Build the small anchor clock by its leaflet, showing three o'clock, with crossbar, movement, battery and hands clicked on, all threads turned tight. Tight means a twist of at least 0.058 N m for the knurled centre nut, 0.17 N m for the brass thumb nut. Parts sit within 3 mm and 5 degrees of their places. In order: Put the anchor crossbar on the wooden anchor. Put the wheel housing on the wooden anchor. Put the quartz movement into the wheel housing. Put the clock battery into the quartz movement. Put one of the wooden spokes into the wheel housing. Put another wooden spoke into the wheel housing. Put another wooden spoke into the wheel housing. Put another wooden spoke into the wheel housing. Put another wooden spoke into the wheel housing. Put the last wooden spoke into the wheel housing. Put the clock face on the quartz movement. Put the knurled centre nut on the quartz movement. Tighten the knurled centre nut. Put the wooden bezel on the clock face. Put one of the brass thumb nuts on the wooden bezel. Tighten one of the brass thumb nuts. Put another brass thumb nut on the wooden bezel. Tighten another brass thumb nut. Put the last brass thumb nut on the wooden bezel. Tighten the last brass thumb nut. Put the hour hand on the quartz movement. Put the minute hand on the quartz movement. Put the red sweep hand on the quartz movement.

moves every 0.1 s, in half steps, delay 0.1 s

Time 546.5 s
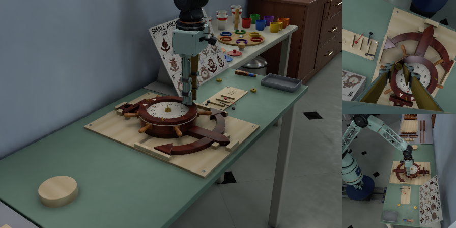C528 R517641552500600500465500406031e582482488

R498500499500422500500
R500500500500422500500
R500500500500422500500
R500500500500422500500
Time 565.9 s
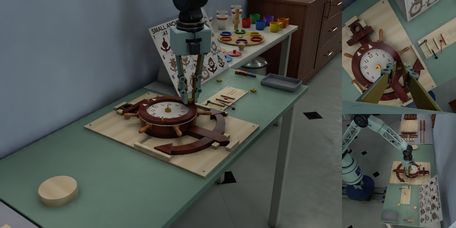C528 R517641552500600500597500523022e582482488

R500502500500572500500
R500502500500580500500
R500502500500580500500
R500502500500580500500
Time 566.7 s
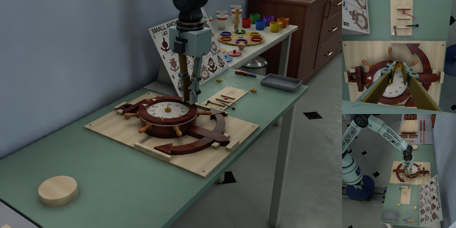C528 R517641552500600500565500424022e582482488

R500502500500580500500
R500502500500580500500
R500502500500582500500
R501502498500582500500
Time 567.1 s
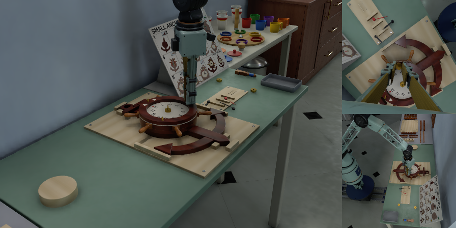C528 R517641552500600500510500400022e582482488

R501502498500580500500
R501502498500580500500
R501502498500580500500
R501502498500580500500
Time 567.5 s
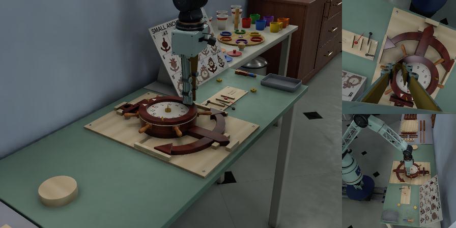C528 R517641552500600500450500414022e582482488

R501502498500580500500
R501502498500582500500
R501502498500582500500
R501502498500582500500
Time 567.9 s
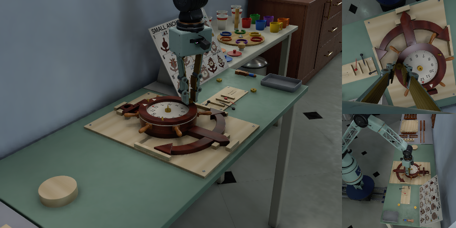C528 R517641552500600500409500458022e582482488

R501502498500582500500
R500502500498582499500
R500502500497582501500
R500502500499584502490
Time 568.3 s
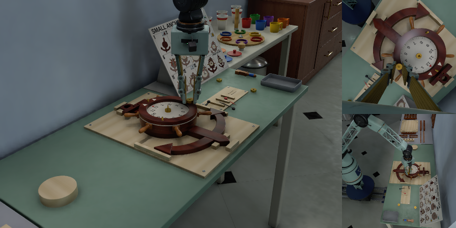C528 R517641552500600500402500518023e582482488

R500500500500584500490
R500500500500582500500
R500500500500580500500
R500500500500580500500
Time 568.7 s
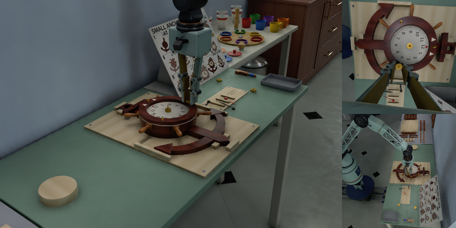C528 R517642552500600500431500572023e582482488

R500500500500584500500
R500500500500582500500
R500500500500576500500
R500498500500548500500
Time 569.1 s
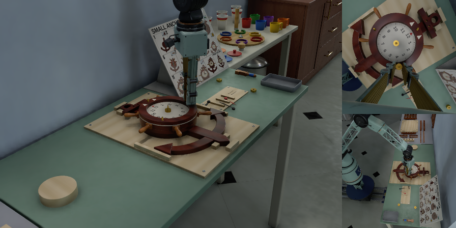C528 R517642552500600500485500599023e582482488

hold
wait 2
R500496500500500500490
hold
R500494500
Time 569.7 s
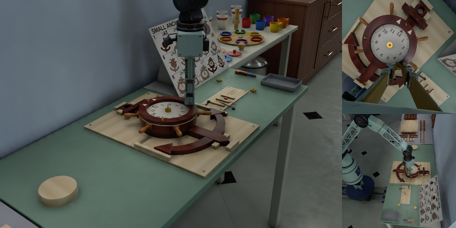C528 R517642552500600500506500600022e582482488

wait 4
R500492500500528500500
R500492500500550500500
R500494500500538500500
R500494500500516500500
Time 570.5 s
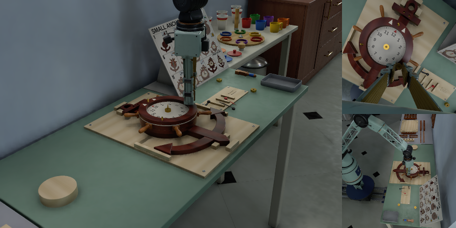C528 R517642552500600500527500596023e582482488

hold
R500494500
R500494500500502500510
R500494500500502500509
hold
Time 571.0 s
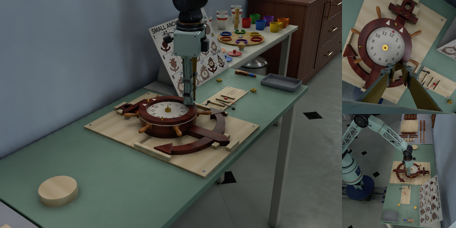C528 R517642552500600500530500596023e581482488

hold
hold
hold
hold
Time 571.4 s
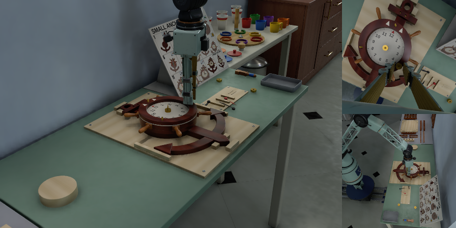C528 R517641552500600500530500595032e582482488

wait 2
R500504500
hold
R500504500
hold
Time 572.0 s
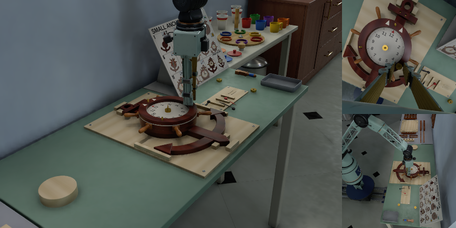C528 R517642552500600500530500595032e582482488

hold
hold
R500488500
R501474503
R506458513500496500500
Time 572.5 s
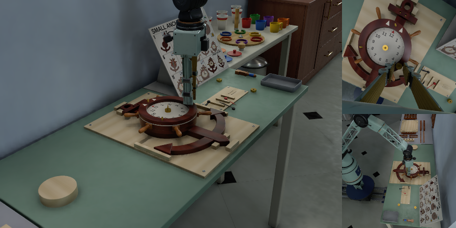C528 R517640552500600500530500595032e582482488

R514454531500490500504
R526468561500472500500
R535488588500454500500
R538508593498440499500
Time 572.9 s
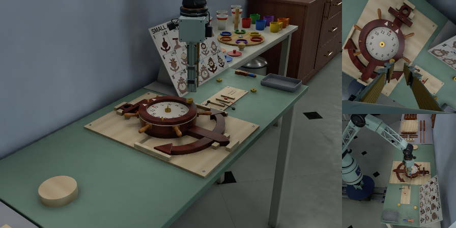C528 R521632562500600501515499599036e586480489

R535512588500432500500
R535516584502430501500
R535516582502430501500
R533518583502428501500
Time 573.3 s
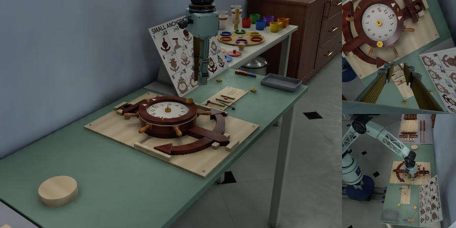C528 R529634581500600499465501594036e590487501

R532518585504428500500
R533518583504430500500
R533516583504430501500
R533518583502430501500
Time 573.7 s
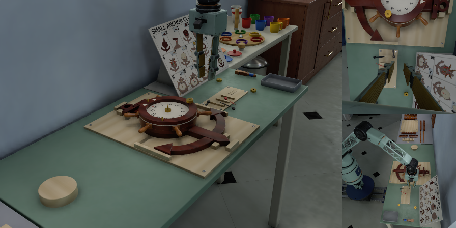C528 R536638599500600499421501561036e593495512

R533516583504430500500
R533518583504430500500
R535518582504430501500
R534518585504430501500
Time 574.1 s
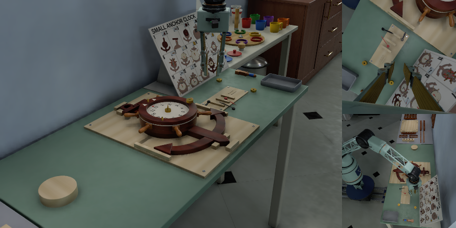C528 R543641617500600499401500512036e596506523

R534520585504434501500
R534524585503446499500
R532528580503460499500
R524532562504478501500
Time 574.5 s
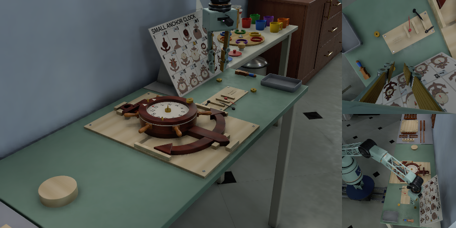C528 R551646635500600498406500467036e600521535

R515534540
R506528517504500500500
R500520504
R498508499
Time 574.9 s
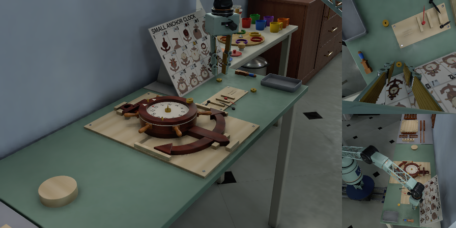C528 R554652643500600499408500460036e602532542

hold
hold
hold
R500510500
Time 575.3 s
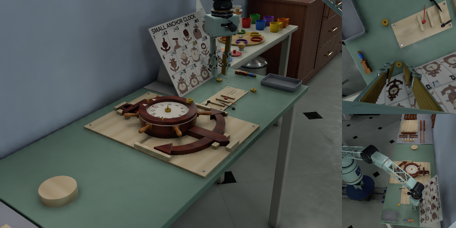C528 R554653643500600500408500461036e601531541

R500522500
R499528502
R499524502
R500520500
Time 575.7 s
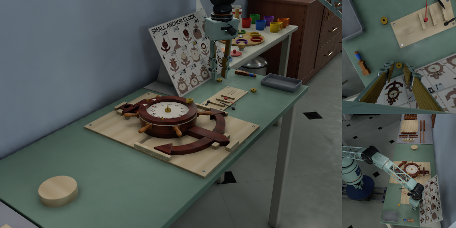C528 R554657643500600500408500461036e601533542

R500518500
R500510500
hold
hold
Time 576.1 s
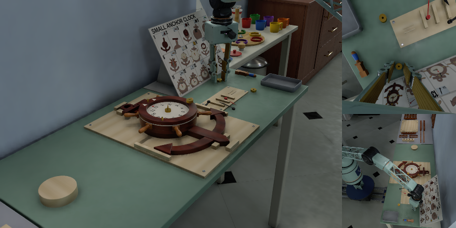C528 R554660643500600500408500461036e601535543

R500500500500500500464
hold
hold
hold
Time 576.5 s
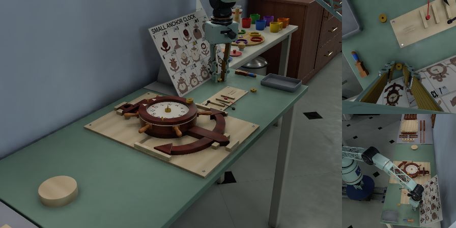C528 R554660643500600500408500461025e601535543

hold
hold
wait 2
R500486500
R497472497
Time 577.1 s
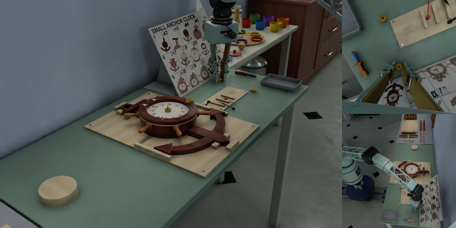C528 R554660643500600500408500461024e601535543

R486462482500494500500
R469462463500486500500
R450464440500464500500
R436468425499442497500
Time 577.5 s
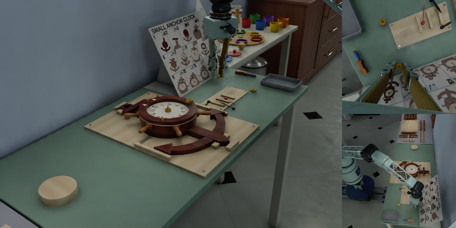C528 R550653639500600500410500456024e600528539

R436476425499428497500
R442480431498420499500
R447484437496416500500
R448484440496414500500
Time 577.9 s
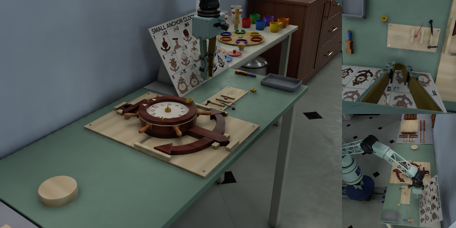C528 R537648623500600502444502417024e592517528

R448484440498414499500
R449484438498416499500
R449484438498416499500
R449486438498416499500
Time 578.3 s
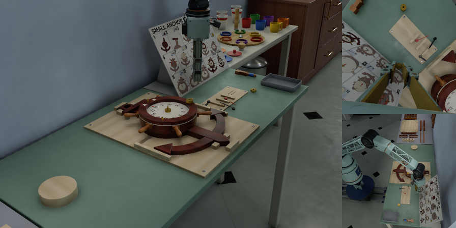C528 R525644610500600501506501400024e586511520

R449484438497416501500
R449482438497416501500
R448484440498416499500
R449486438498416499500
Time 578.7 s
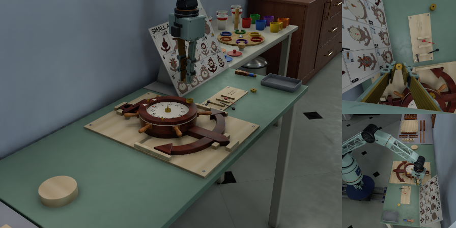C528 R514641596500600501565501424024e580505512

R449484438498416499500
R448484440497416501500
R448484440497416501500
R447486437498414499500
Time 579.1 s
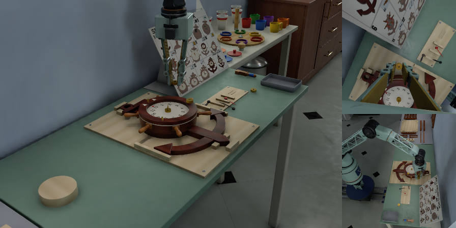C528 R503637583500600501598500479024e575502504

R444482432498416499500
R442484431498418499500
R441486429497434501500
R442490431497452501500
